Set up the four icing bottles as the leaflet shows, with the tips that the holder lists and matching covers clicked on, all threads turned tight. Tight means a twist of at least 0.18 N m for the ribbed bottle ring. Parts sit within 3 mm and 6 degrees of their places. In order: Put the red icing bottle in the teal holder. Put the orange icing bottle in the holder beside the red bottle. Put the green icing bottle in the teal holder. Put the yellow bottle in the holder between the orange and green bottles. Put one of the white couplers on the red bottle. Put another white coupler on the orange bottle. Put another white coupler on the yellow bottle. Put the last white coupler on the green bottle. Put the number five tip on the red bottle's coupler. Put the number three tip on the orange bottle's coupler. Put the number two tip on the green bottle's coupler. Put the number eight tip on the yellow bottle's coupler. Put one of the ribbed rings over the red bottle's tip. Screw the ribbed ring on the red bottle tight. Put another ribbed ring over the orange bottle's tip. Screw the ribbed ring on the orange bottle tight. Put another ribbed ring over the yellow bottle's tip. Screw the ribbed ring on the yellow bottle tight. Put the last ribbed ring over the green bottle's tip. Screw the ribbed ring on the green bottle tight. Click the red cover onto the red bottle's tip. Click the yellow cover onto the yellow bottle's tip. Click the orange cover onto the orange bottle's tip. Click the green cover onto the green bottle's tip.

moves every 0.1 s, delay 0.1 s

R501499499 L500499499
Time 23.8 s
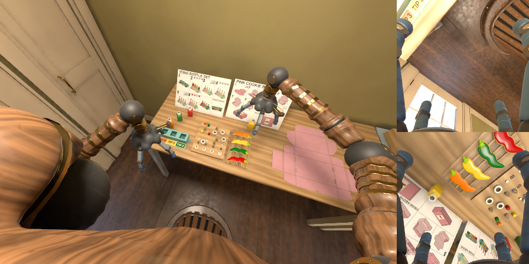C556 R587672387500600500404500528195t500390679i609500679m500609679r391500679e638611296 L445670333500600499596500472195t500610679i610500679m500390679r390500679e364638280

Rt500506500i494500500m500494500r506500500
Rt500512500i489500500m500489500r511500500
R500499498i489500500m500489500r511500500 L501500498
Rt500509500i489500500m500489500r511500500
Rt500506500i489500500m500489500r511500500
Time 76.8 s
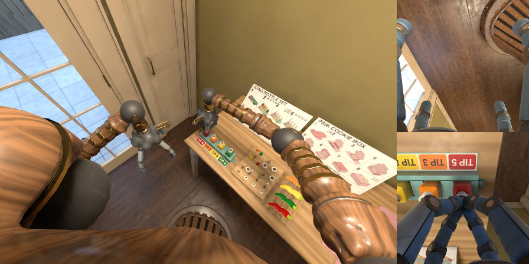C556 R516706394500600500502500600006t500487680i512500680m500512681r485500679e588624317 L445670333500600499596500472195t500610679i610500679m500390679r390500679e365638280

R501504499
R501504499
R501503498
R501499499
R501499499
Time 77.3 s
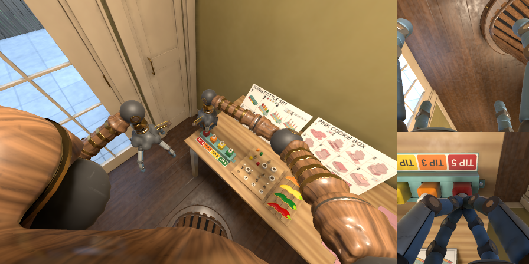C556 R516707394500600501502499600006t500487680i512500680m500512680r485500679e587625317 L445670333500600499596500472195t500610679i610500679m500390679r390500679e365638280

hold
hold
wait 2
Rt500507496i491500495m500489494
Rt500503498i496500498m500495498r504500498
Rt500499500i501500500m500501500r499500500
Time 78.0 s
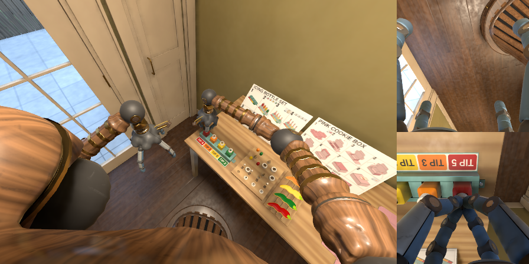C556 R516707394500600500502500600006t500486680i512500680m500512680r485500679e587625317 L445670333500600499596500472195t500610679i610500679m500390679r390500679e365638280

hold
Rt500499500i502500500m500502500r498500500
R501499498500501500500t500498500i502500500m500502500r498500500
R501495498t500496500i504500500m500504500r496500500
R502490496500499500500t500491499i509500499m500510499r491500500
R508486489i509500499
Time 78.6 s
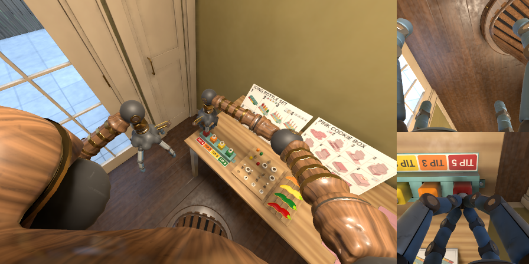C556 R516707393500600500503500600012t500483680i515500680m500515680r483500679e587625317 L445670333500600499596500472195t500610679i610500679m500390679r390500679e365638280

R514485481t500495499m500507499r495500500
R522490471r499500500
R528495463500499500500e536512478
R531499460500497500500e538512474
R532500459499495500500e536512472
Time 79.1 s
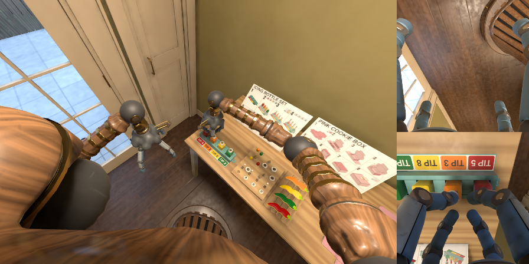C556 R526701382500600501502499600028t500476679i524500679m500524679r476500679e602629309 L445670333500600499596500472195t500610679i610500679m500390679r390500679e365638280

R532501458498495500500e535511470
R532501458499495500500e534509469
R532501458499495500500e532508467
R532500457498495500500e531506466
R532501457498494499500e530504465
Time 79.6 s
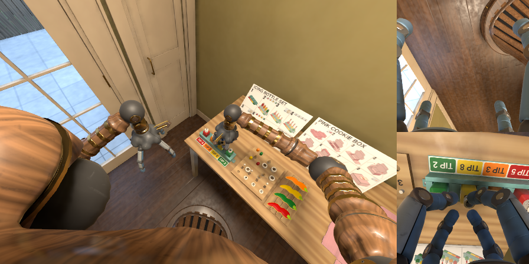C556 R543701359499600502492498600028t500476679i524500679m500524679r476500679e623635291 L445670333500600499596500472195t500610679i610500679m500390679r390500679e365638280

R532503458499494499500e529502464
R532508459499495500500e528501462
R531514460498495500500e526500461
R530520461498495500500e523499462
R529523463499495499500
